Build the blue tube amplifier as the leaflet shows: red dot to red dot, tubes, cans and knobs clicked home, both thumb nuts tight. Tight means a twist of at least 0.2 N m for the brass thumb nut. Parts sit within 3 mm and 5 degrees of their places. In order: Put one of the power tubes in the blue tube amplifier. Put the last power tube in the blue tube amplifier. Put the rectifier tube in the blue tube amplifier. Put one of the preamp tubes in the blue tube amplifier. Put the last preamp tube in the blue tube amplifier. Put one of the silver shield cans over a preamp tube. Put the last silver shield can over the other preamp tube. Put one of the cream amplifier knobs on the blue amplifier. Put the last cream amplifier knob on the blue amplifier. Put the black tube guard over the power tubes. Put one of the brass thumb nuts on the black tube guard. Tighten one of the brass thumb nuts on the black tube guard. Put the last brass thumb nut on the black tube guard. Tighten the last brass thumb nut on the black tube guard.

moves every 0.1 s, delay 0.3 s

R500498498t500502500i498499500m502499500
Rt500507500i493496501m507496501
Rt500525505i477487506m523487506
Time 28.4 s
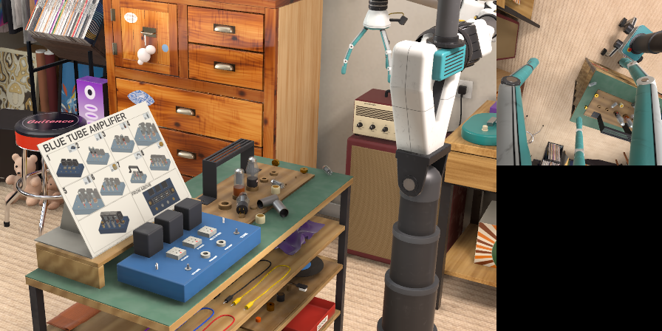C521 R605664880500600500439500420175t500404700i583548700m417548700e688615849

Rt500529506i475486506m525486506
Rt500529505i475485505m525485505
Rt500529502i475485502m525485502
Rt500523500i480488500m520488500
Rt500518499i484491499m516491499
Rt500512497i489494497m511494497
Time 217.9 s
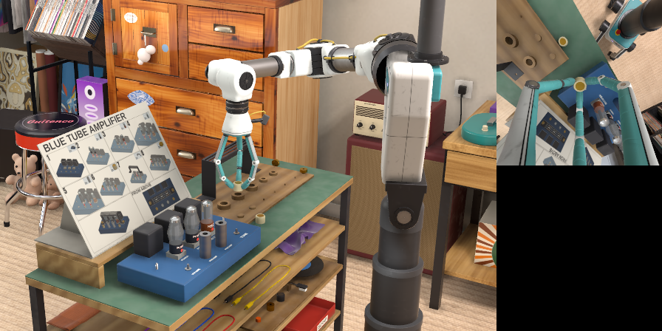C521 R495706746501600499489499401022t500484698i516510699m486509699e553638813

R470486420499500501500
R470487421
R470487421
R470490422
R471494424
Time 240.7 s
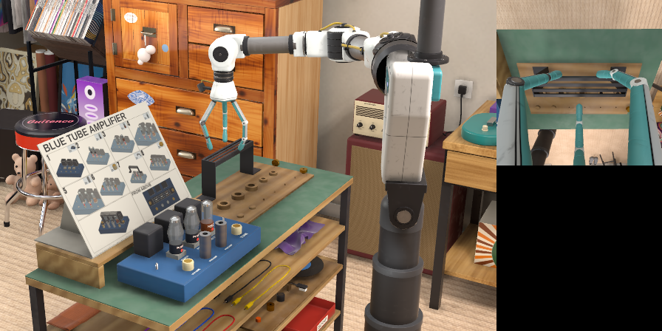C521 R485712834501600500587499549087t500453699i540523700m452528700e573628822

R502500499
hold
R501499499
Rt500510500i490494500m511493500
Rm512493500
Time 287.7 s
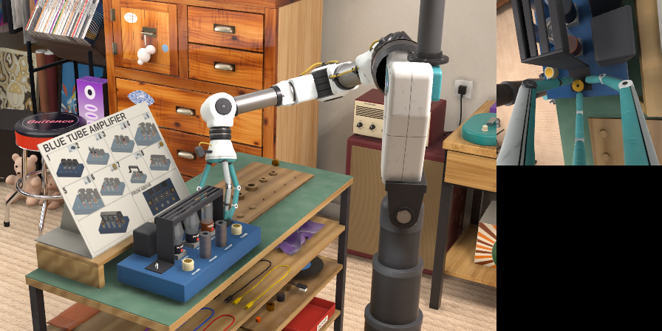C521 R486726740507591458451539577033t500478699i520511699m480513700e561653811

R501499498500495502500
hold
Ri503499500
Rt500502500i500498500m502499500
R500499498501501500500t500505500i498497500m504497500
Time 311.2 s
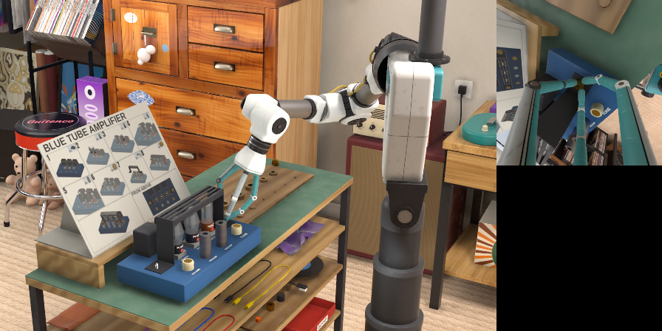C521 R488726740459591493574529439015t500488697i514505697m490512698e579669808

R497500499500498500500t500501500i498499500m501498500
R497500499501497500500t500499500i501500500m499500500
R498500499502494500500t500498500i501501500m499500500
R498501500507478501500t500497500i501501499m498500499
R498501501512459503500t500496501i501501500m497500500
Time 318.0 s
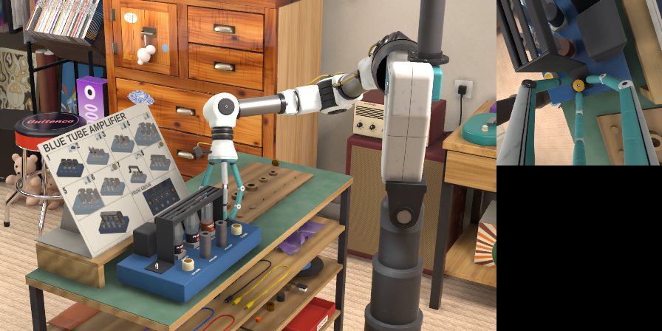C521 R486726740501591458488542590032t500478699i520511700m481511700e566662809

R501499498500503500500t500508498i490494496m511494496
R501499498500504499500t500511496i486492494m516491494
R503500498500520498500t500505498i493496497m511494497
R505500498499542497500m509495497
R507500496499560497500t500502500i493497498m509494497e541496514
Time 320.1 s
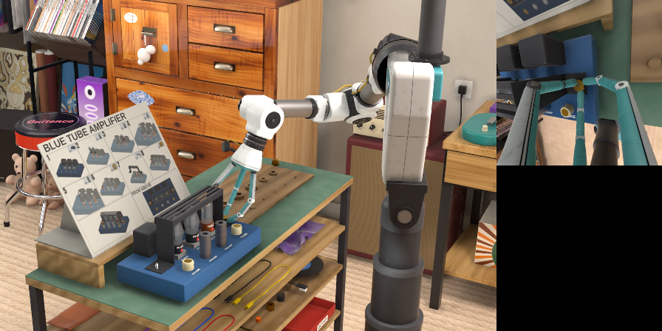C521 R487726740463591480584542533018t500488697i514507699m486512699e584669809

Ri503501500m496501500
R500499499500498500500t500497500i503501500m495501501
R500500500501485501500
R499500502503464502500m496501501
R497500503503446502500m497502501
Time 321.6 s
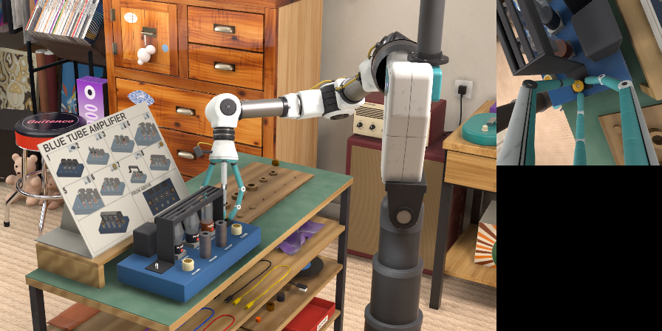C521 R486726740500591458491542590029t500482697i517510698m481515699e568665807

R501499500500500500500t500493501i505503501m494502501
R502497501t500490502i506504501m491502501
R502495503i506504501m489502501
R502493503t500495501m491502501
R501490504i502502500m496500500
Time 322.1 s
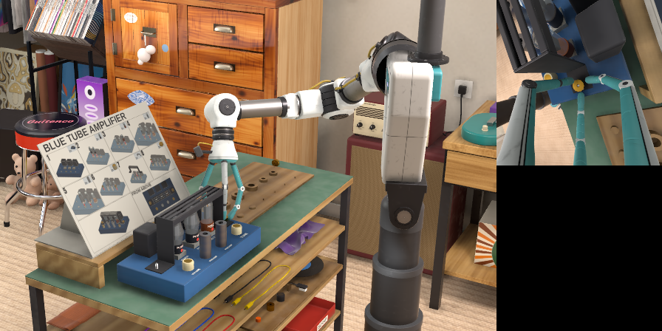C521 R486726740500591458489542590038t500476698i522512699m479516699e567665807

R501487505m502498500
R501486505m504498500
R501489503
hold
hold
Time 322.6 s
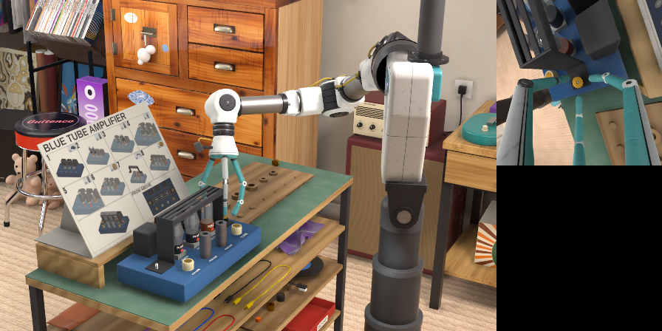C521 R487723742500591458489542590047t500471699i525515699m473516700e568663808

hold
R501499499
hold
Rt500507500i494496500m506496500
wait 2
Rm502499500
hold
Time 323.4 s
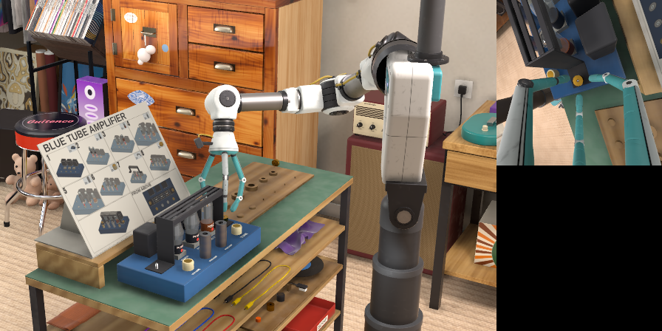C521 R487721743500591458489542590039t500475699i523513699m477513700e568663809

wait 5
R501499497
R500500496500499500500
R500505493
R500510492
R501513491
R501512492
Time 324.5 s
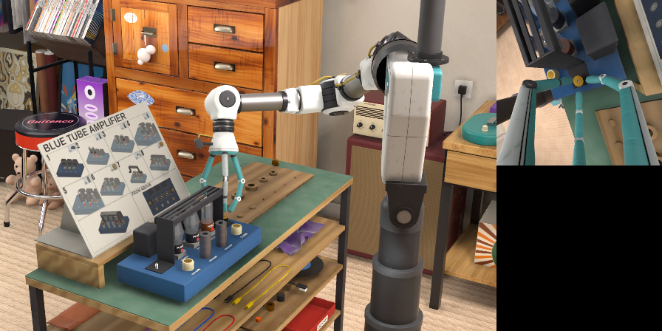C521 R487722742500591457488542590032t500478699i520511699m480511700e568663809

hold
hold
hold
hold
R501499499500501500500t500502500i498499500m503498500
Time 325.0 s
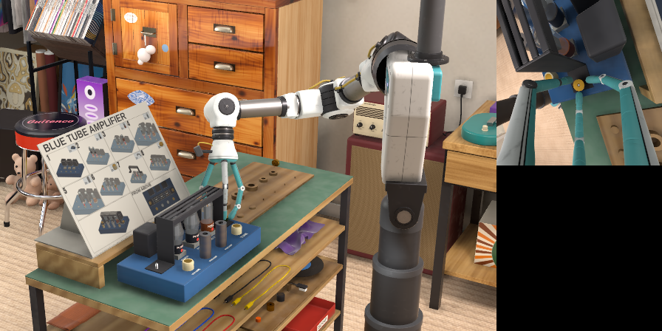C521 R487726740501590457488542590032t500478699i520511699m480511700e567665807

Rt500505500i496498500m505497500
R501499499500502499500
R501499499500502499500t500505500i496498500m505497499
R500499498500503499500t500504500i496498500m505497499
R501499498500506499500t500499500i496498500
R503499498500525498500t500506498i493496498m508495497
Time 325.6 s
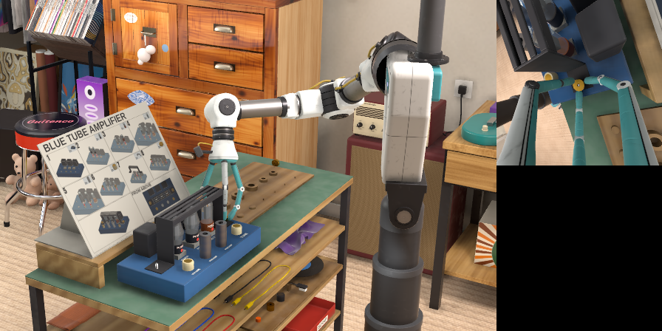C521 R487726740501590457490543590023t500483699i516509699m484509700e567665807

R505500498500546497500t500507497i492495496m510494496
R507500496499562497500t500509498i491496497m512492496e543494515
R508499494499569498500t500507498i489496496m512492496e545508505
R507499493498572498500t500508498i488495496m513491496e539518496
R506499493496572497500t500508497i486494495m514490495e528525489
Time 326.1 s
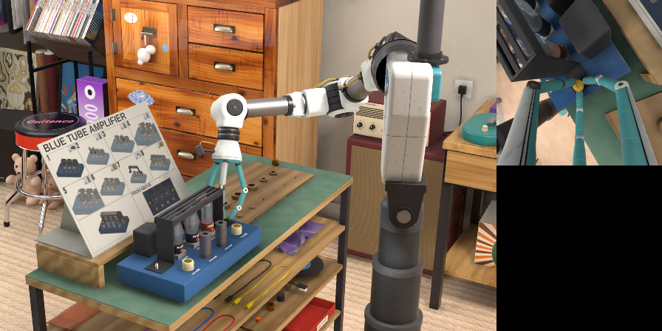C521 R487726740487591460526542587018t500487698i514506699m486509699e575664810

R503499494496555498500t500509497i484494494m514489494
R501499496497533499500t500509497i482494494m515487494
Rt500510497i480494493m513485494
Rt500512496i478494492m512483494
R499499499i477494491m513481493
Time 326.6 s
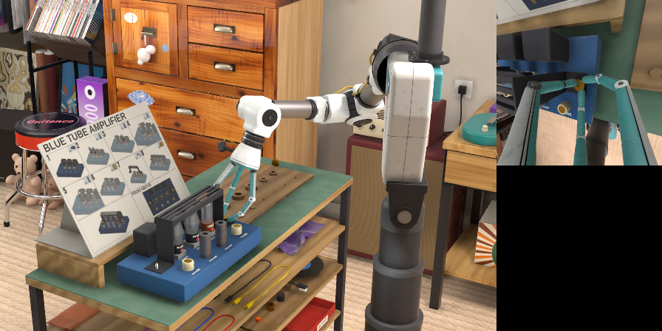C521 R487726740464590477581542540016t500488698i516504699m490512698e584670808

Rt500514495i475493491m514479492
Rt500512496i480494493m514486494
Rt500504499i492498498m504493498
R499499499501499500500t500499500i501500500m499500500
Rt500498500i501501500m498500500
R500500499501498500500t500497500i501501500m498500500
R500500499t500497500i501501499m498500500
R500500499501498501500t500493501i504503500m495501501
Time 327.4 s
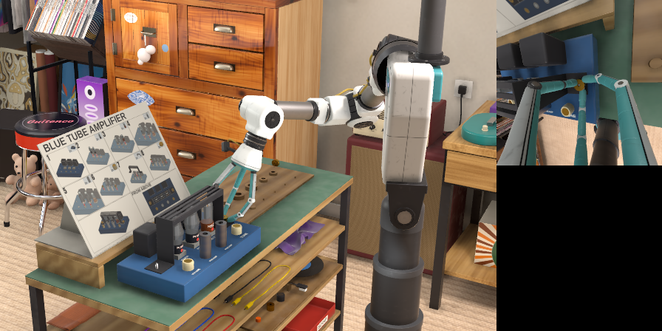C521 R487726740463590479584542534018t500489698i517504699m491514698e585671807

Rt500491501i503505500m491499501
R500500499501496501500t500492502i502505501m489499502
R500500500502479501500t500496501i500504500m488498502
R498499502503458502500m490498502
R496499503503441502500e483475513
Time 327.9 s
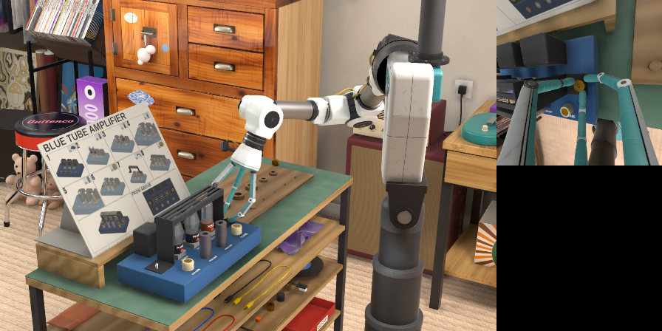C521 R487726740463590479583543536029t500479698i521508699m485514698e585671807

R494499504501432502500i500501500e472482506
R493499503500429503500m498503501
R493500500500427505500i501499501m500503501
R495499499500442505500
R498499498500463504500i501501501m502504500
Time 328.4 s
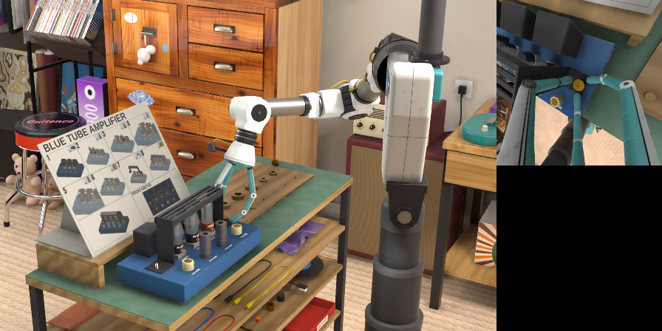C521 R487726740480591464544541580036t500477699i519512699m475509700e577665810

Ri502501501m504501499
Rm505501499
Ri501501501
Rm502499500
Ri500501501
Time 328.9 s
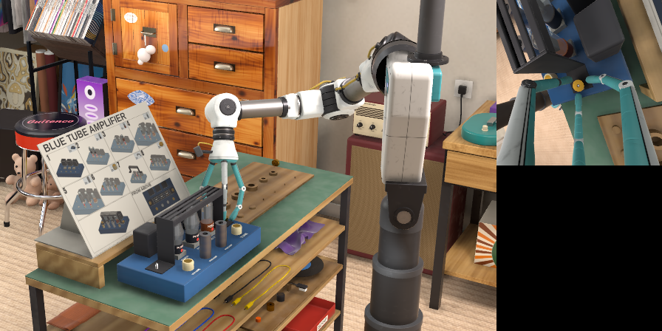C521 R487726740500591458489542590035t500477699i520511699m477512700e567665807

Rt500506500i496498500m505496500
R500500498499501499500t500510500i495498500m504497500
Rt500504500i495497500m504497500
R500500499500502499500t500504500i495498500m505498500
R500500499500502499500t500499500i496498500
Ri499500500m505497500
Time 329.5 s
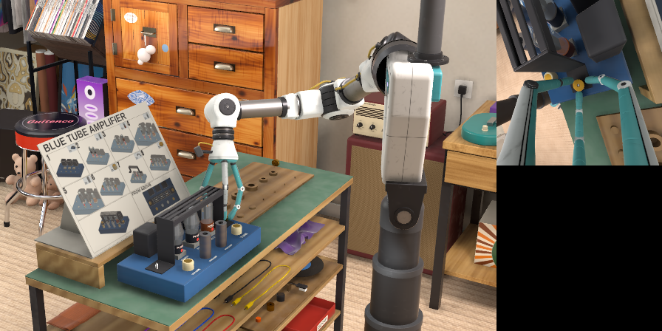C521 R487726740501590457488543590024t500483700i516509700m483510700e567666807

R501500498500502500500t500508497i490495496m510494496
R501500497500503500500m509494496
R502500497500518499500i490495496
R505500497500540497500t500506499i489495497m510494497
R507500496499558496500i489494496m511493497
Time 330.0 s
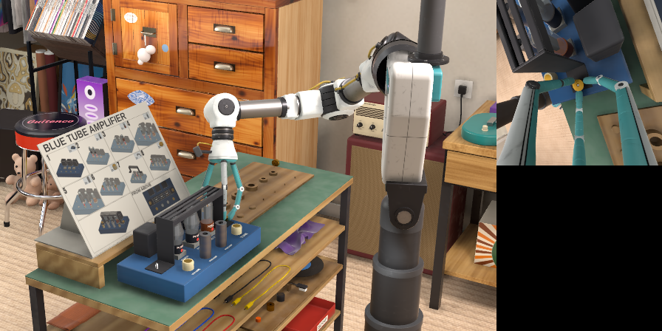C521 R486726740501590457491543590022t500483699i515507700m484509700e567666807

R508500494499568497500t500506498i489495496e546506507
R507500492498572498500t500508497i486496495m509490496e543518497
R506500492497574497500t500509497i484496494m508488496e533526489
R503500493496561498500t500510497i482495494m509486496
R501500495497540498500t500511497i480494493m509484496
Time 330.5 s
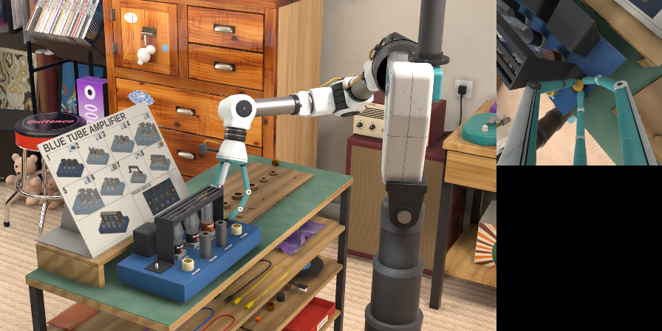C521 R487726740479591463545542579016t500487698i514505699m489511698e580666810

Rt500511496i477496492m508481495
R499500497499508500500t500512496i475497491m507478495
R499500497t500513495i475497491m508476494
Rt500514495i473497490m508474493
Ri474494490m511476493
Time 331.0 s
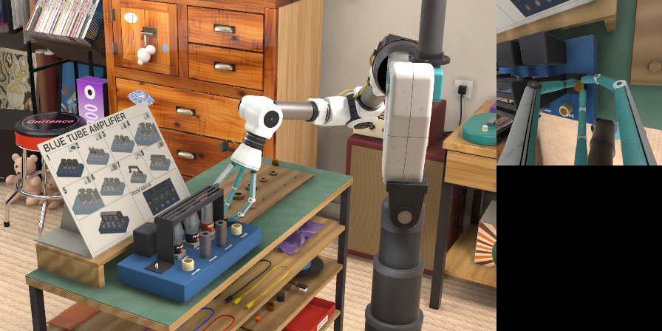C521 R487726740463591479583542536015t500488698i514502699m492514698e585672807

Rt500507498i487498496m506490498
R499499497500500500500t500499500i501500500m500500501
R499499497500499500500i501501500m499500500
Rt500498500i501501500m498500500
R499500498501499501500t500497500i501501499m497500500
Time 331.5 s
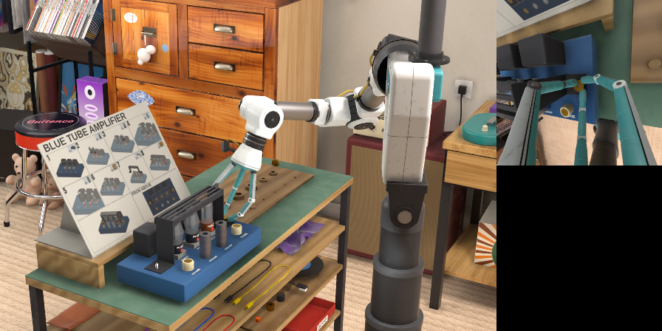C521 R487726740463591479584542534015t500488698i514502699m492514698e585672807

R500500498501498501500t500495500i502502499m496500500
Rt500490502i505507500m490499502
R500500498i504507501m487499503
R499500499501484501500m485499503
R498500501503463502500i500502500m487498502
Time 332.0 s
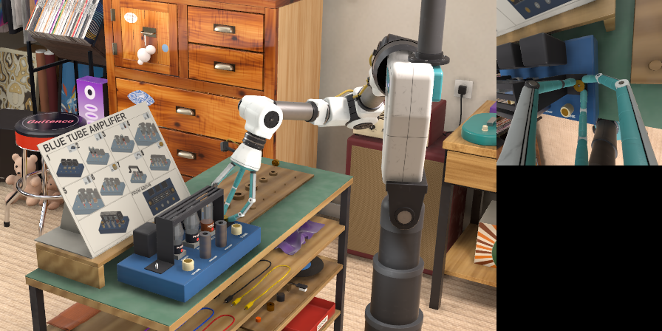C521 R487726740463591479583542536025t500482698i518505699m490517697e585672807

R497500503503443503500i500501500m488498502e486475514
R495500504501432502500i500501500m491500502
R493500503500428503500
R492500501500426505500i503498501m505501500
R493499498499437506500i505498502m508500499
